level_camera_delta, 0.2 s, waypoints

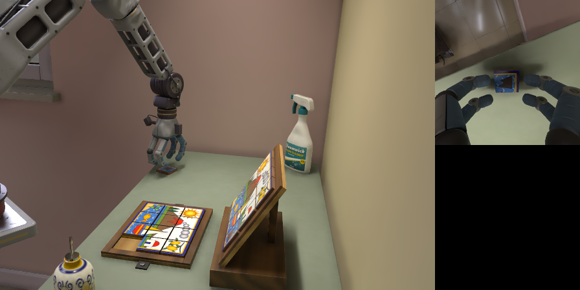R -144 440 1158, 0 100 0, 51 0 86, 50, tips 19 -33 132, 18 33 132, -18 33 132, -18 -33 132. Base. Camera 1242, 1 31 95, 100 -4 0

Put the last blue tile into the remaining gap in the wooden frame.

R500501499500500500499t500500500i500500500m500500500r500500500 B500500500
